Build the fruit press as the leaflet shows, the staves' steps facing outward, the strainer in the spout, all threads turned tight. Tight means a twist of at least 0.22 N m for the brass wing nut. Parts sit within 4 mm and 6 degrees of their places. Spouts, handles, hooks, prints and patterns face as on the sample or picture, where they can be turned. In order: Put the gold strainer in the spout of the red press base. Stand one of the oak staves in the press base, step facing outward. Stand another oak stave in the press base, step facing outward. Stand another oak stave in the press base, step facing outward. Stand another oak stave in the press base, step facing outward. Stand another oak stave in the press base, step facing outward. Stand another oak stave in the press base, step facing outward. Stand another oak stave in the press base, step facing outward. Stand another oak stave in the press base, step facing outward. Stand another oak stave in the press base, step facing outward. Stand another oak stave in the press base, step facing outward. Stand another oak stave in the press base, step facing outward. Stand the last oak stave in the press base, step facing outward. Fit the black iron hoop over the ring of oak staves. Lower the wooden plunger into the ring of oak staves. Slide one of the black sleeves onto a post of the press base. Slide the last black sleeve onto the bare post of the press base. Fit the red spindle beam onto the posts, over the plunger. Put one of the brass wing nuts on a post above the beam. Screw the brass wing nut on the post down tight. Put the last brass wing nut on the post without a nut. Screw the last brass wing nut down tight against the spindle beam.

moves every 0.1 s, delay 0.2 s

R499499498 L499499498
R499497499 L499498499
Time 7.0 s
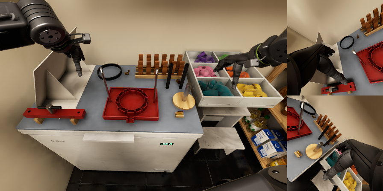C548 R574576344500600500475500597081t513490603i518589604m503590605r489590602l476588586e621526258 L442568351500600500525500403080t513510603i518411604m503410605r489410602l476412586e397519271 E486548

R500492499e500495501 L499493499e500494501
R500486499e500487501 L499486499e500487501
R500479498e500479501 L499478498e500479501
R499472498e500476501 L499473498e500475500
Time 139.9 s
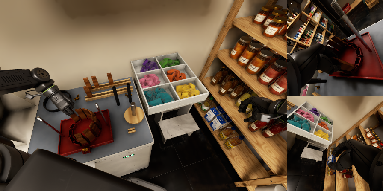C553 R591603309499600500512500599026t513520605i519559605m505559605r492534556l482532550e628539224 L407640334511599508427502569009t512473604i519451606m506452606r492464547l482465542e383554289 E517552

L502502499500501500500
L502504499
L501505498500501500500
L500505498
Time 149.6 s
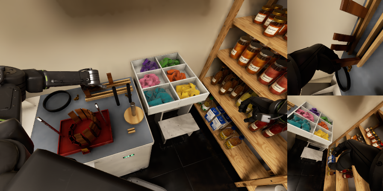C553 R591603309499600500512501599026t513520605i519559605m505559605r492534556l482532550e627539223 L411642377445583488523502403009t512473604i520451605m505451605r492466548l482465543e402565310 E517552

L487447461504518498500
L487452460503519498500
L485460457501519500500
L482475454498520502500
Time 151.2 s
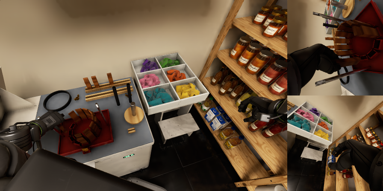C552 R591603310499600500512501599026t513520605i519559605m505559605r492534556l482532550e628539225 L404633314454581537436498423009t512473604i520451605m505451605r491465547l482465543e376549233 E517552

L505514492
L502509497
L500504499
hold
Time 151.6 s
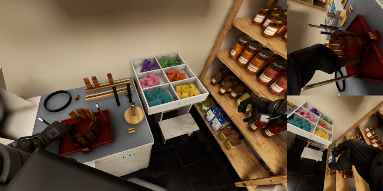C552 R591604310499600500512500599026t513520605i519559605m505559605r492534556l482532550e628539225 L408640308460582541431502428009t512473604i520451605m505451605r491465547l482465543e379556224 E517552

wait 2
L500500500
L500501502500498501500t502486495i498508497m500505498r500499500
hold
L500502501
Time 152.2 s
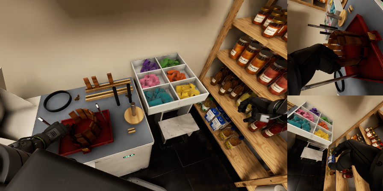C552 R591604310499600500512500599026t513520605i519559605m505559605r492534556l482532550e628539225 L408640308460582541431502428009t512473604i520451605m505451605r491465547l482465543e379557224 E517552

L500503500
L500504499e497499507
L500505499e494494517
L499506499e490486528
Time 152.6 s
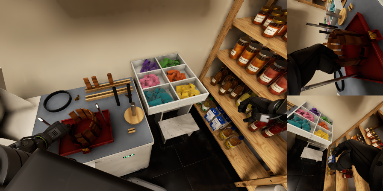C552 R591604310499600500512500599026t513520605i519559605m505559605r492534556l482532550e628539225 L408641309459582540432502427009t512473604i520451605m505451605r491464547l482465543e379558225 E517552

L500506500e490485534
L500506500e492488531
L501506500e494492525
L501506499e496495522
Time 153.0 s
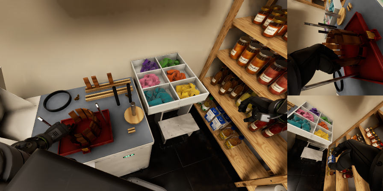C552 R591603310499600500512500599026t513520605i519559605m505559605r492534556l482532550e628539225 L408643309459582540432502427009t512473604i520451605m505451605r491464547l482465543e376554233 E517552

L500506498e496494522
L500506498e497495523
L500506499e498497522
L500506500e498498520
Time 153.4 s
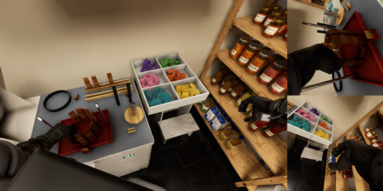C552 R591603310499600500512500599026t513520605i519559605m505559605r492534556l482532550e628539225 L408645309459582540432502427009t512473604i520451605m505451605r491464547l482465543e375551242 E517552

L500505499e499499516
L500503499
hold
hold
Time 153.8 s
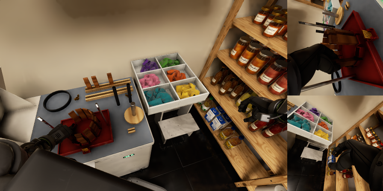C552 R591603310499600500512501599026t513520605i519559605m505559605r492534556l482532550e628539225 L408647309459582540432502427009t512473604i520451605m505451605r491464547l482465543e374550249 E517552

Lt502490497i499507498m500504499
Lt501496499i499502499m500501499
Lt500501500i500499500m500499500
Lt500501500i500499500m500499500
Lt500502500i500498500m500498500
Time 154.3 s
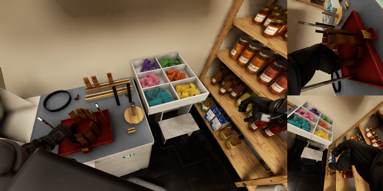C552 R591603310499600500512500599026t513520605i519559605m505559605r492534556l482532550e628539225 L408648309459582540432502427011t512474604i520450606m505450605r491464547l482465543e374550250 E517552

Lt500502500i500498500m500497500
Lt500505500i500493500m500494500r500501501l500501501
Lt500505500i500492500m500493500r500501504l500500502
Lr500501503l500501503
Lr500501506l501502503
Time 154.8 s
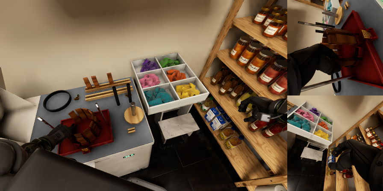C552 R591603310499600500512500599026t513520605i519559605m505559605r492534556l482532550e628539225 L408648309459582540432502427018t512477604i520447606m505446605r491465548l482465543e374550250 E517552

Ll501502503
Ll501501503
Lr500500502
L500499499
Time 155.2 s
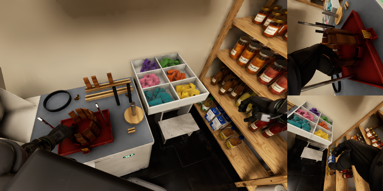C552 R591603310499600500512500599026t513520605i519559605m505559605r492534556l482532550e628538225 L408648309459582540432502427027t512480604i520440606m505441605r491466554l482467547e374550250 E517552

L500497499l500500501e499498504
Re500498500 L500491499e500491503
L500484500500499500500e500484500
L498474505500497499500e501479493
L497464512500494498500e502475488
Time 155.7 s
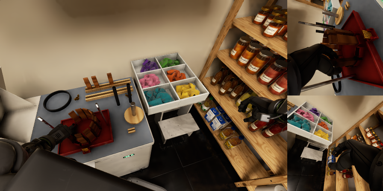C552 R591603310499600500512500599026t513520605i519559605m505559605r492534556l482532550e628538225 L408647309459582540432502427027t512481604i520440606m505441605r492466556l482468549e374549250 E517552

L494457523499489497500
L492454532498485496500
L490452540497481494500
L489452545498480493500
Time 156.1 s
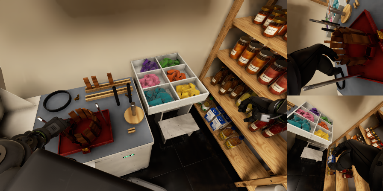C552 R591603310499600500512500599026t513520605i519559605m505559605r492534556l482532550e628538225 L407635313458583536437502422027t512481604i520440606m505441605r492466556l482468550e375541248 E517552

L492455549498479494500
L497460550498480495500
L507469552498482496500
L517479553498484497500
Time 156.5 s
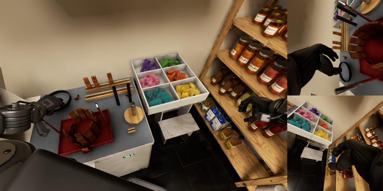C552 R591603310499600500512500599026t513520605i519559605m505559605r492534556l482532550e627538225 L403619328457587523458503409027t512481604i520440606m505441605r492466556l482468550e376533251 E517552

L527489555498486498500
L533495556498488500500
L536498557499489500500
L537500557499489500500
